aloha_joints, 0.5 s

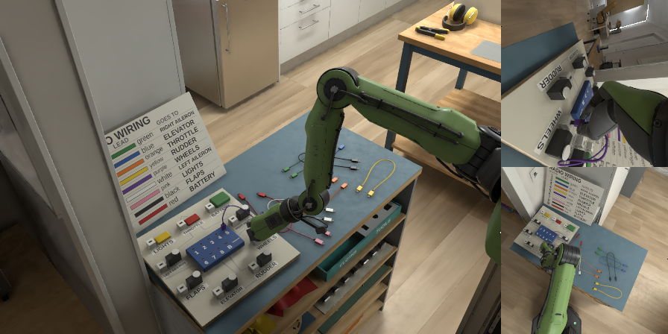R joints -59 125 113 -53 92, 475 -476 947, 12 -66 -74, 98 19 0, 2, tips 14 34 125, 17 57 125, 7 45 62, -10 43 55. Torso joints 745. Base. Camera 824 313 1941, -30 -69 -66, -90 44 -4
[-1.035, 2.181, 1.974, -0.929, 1.610, 0.02, 0.014, 0.034, 0.125, 0.017, 0.057, 0.125, 0.007, 0.045, 0.062, -0.010, 0.043, 0.055, 0.745, 0.000, 0.000, 0.000]

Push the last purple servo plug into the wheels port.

[-1.042, 2.187, 1.962, -0.921, 1.618, 0.00, 0.016, 0.045, 0.121, 0.018, 0.046, 0.122, 0.007, 0.045, 0.062, -0.010, 0.043, 0.055, 0.745, 0.000, 0.000, 0.000]
